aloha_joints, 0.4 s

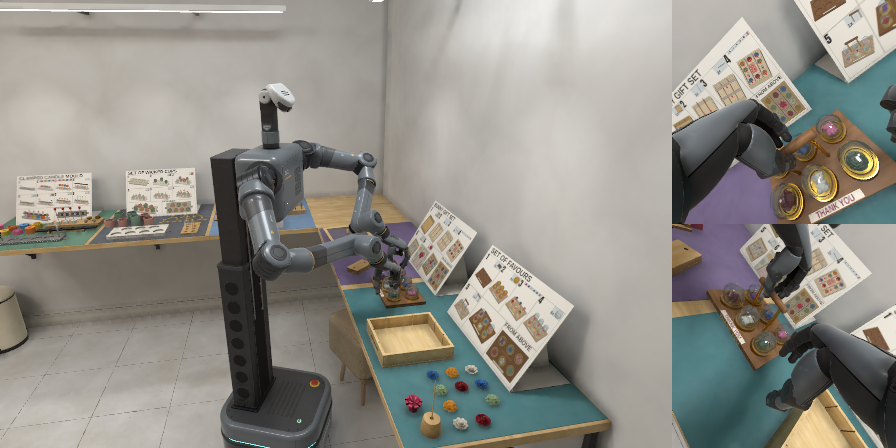R joints 26 52 -55 116 42 -50 14, 497 -83 111, -1 -2 -100, 64 76 -2, 59, tips 16 9 124, 27 84 125, 6 84 125, -13 40 67. L joints 68 48 -102 114 27 -79 125, 523 91 122, 3 1 -100, -92 -40 -3, 20, tips 16 -28 124, 25 -65 125, 6 -65 125, -13 -42 60. Torso joints 789. Base. Camera 652 -1449 871, -23 91 -35, 97 24 -1
[1.193, 0.838, -1.787, 1.998, 0.473, -1.386, 2.187, 0.21, 0.016, -0.028, 0.124, 0.025, -0.065, 0.125, 0.006, -0.065, 0.125, -0.013, -0.042, 0.060, 0.455, 0.900, -0.960, 2.018, 0.727, -0.875, 0.243, 0.61, 0.016, 0.009, 0.124, 0.027, 0.084, 0.125, 0.006, 0.084, 0.125, -0.013, 0.040, 0.067, 0.789, 0.000, 0.000, 0.000]

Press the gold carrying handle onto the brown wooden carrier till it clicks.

[1.209, 0.858, -1.765, 2.033, 0.497, -1.408, 2.171, 0.09, 0.017, -0.034, 0.124, 0.024, -0.059, 0.125, 0.006, -0.059, 0.125, -0.013, -0.041, 0.067, 0.455, 0.900, -0.960, 2.018, 0.727, -0.874, 0.243, 0.61, 0.016, 0.009, 0.124, 0.027, 0.084, 0.125, 0.006, 0.085, 0.125, -0.013, 0.040, 0.066, 0.789, 0.000, 0.000, 0.000]
